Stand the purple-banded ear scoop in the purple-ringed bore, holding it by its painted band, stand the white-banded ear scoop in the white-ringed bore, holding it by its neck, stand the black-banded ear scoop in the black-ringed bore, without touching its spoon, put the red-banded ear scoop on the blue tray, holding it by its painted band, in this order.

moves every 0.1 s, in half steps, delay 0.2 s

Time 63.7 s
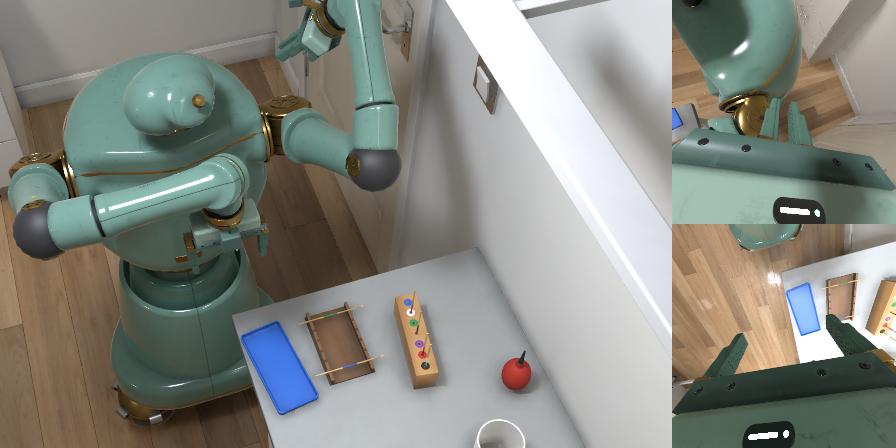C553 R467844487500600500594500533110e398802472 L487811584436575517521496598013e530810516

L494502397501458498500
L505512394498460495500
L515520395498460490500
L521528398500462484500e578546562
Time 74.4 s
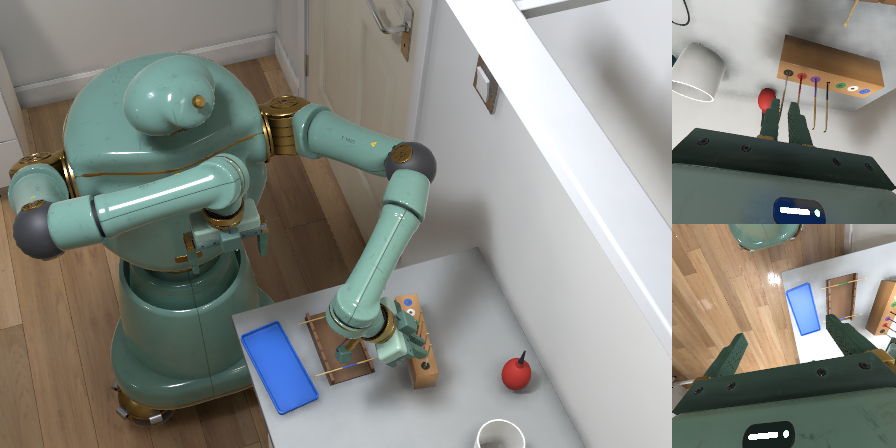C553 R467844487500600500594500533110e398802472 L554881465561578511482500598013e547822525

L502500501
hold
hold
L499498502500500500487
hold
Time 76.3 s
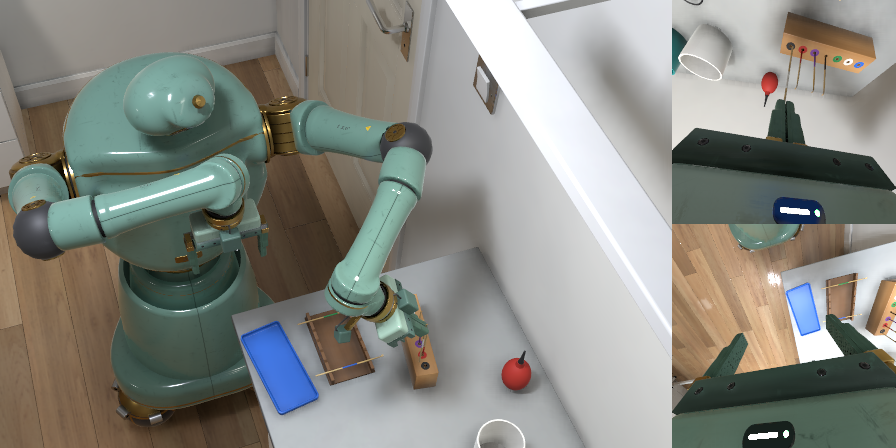C553 R467844487499600500594500533110e398802472 L552864466561578511482500598001e544811528

L484510602
L492508591
L504504573
L517500545
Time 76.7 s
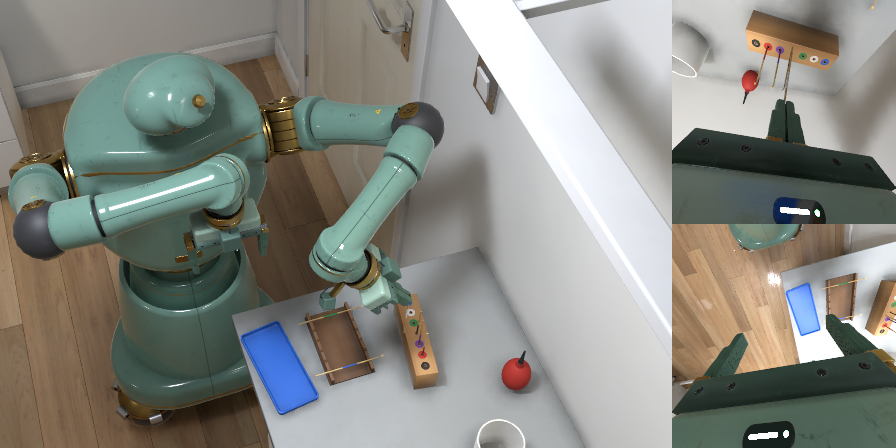C553 R467844487500600500594500533110e398802472 L546865485561578510482501598001e551810540

L523496521
L517498507
hold
hold
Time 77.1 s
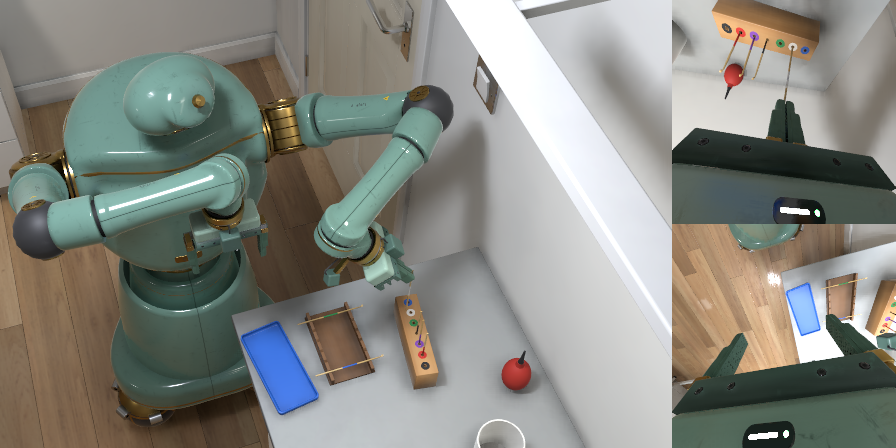C553 R467844487500600500594500533110e398802472 L549865495561578511482501598001e555810549

L499498502
L499500502
L501508503
L503518504
L507516504
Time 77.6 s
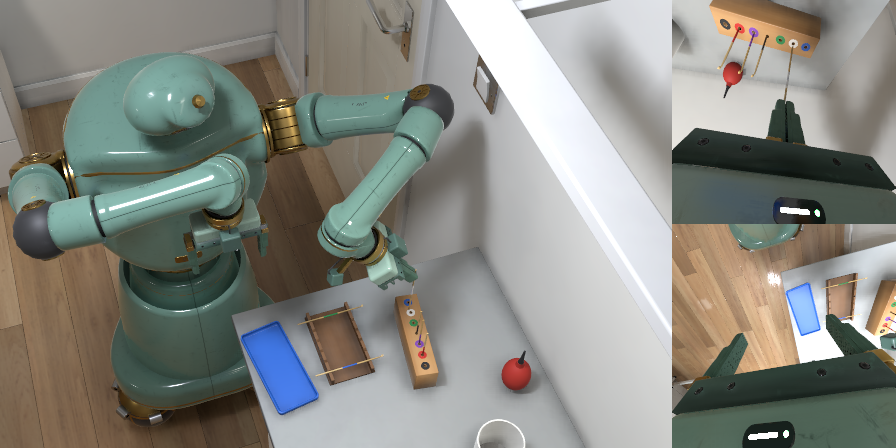C553 R467844487500600500594500533110e398802472 L550865495561578511481501598001e555810549

L507512504
L504512502
L500514500
L499524502
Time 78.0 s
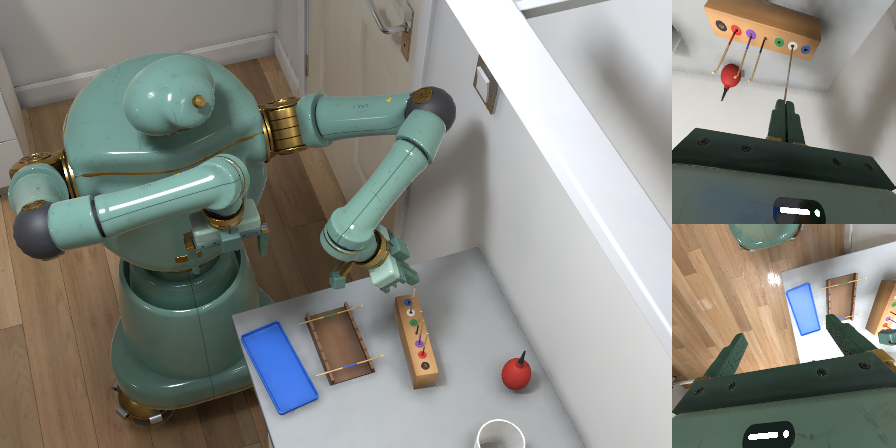C553 R467844487500600500594500533110e398802472 L551868496561578511481501598001e556812550

L497532501
L497538501
L500536500
L499530502
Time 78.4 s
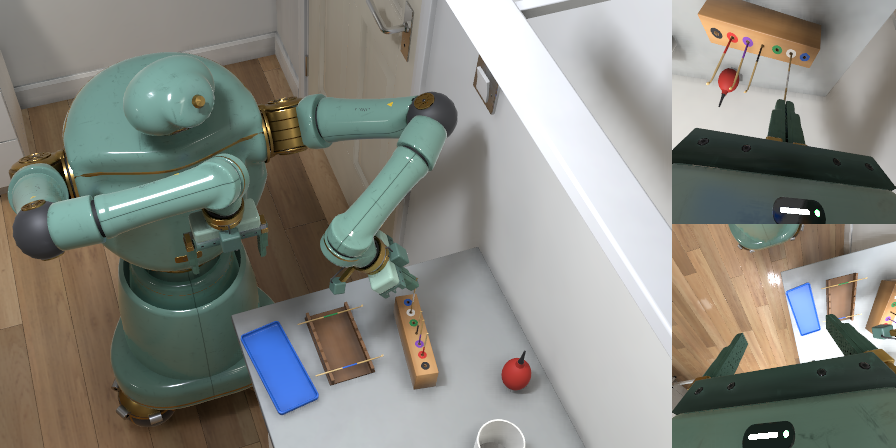C553 R467844487500600500594500533110e398802472 L551874496561578511481501598001e557815548

L499520502
L499508502
hold
hold
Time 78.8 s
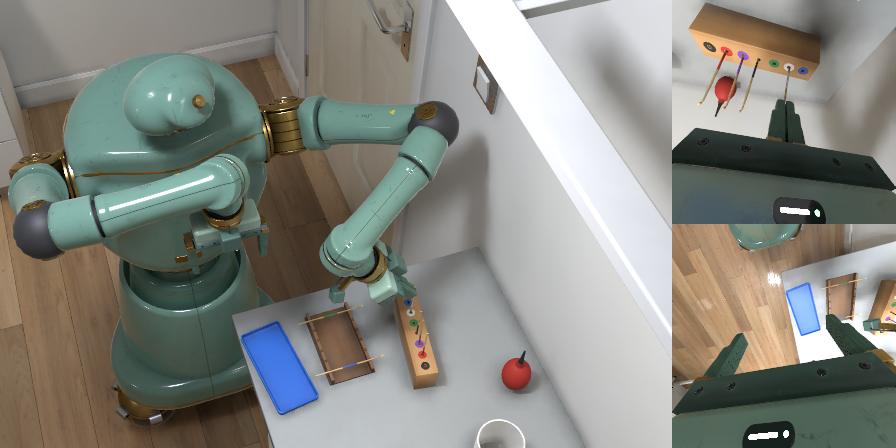C553 R467844487500600500594500533110e398802472 L551880496561578511481501598001e558818547

L500498500500500500512
hold
hold
hold
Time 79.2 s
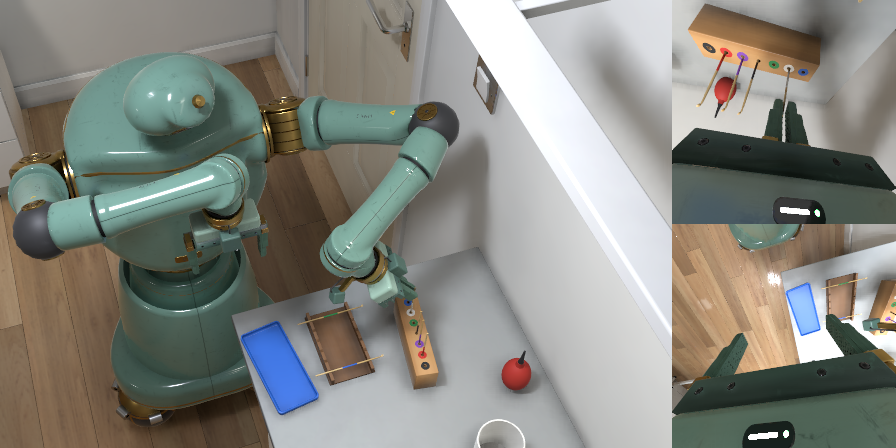C553 R467844487500600500594500533110e398802472 L551880496561578511481501598012e558818547

L497500501
L493498501
L489498499
L481496497
L472500494
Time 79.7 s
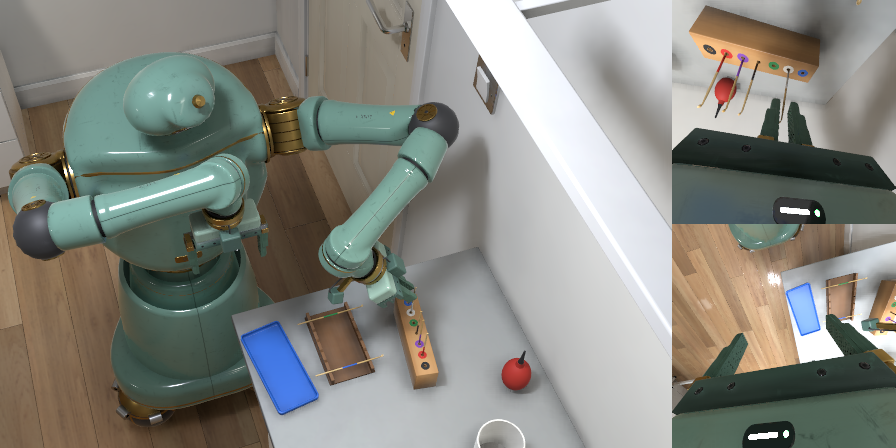C553 R467844487500600500594500533110e398802472 L550880496561578511481501598012e558818546

L470514479501500498500
L478530465e484524449
L491546452502500496500
L505554448
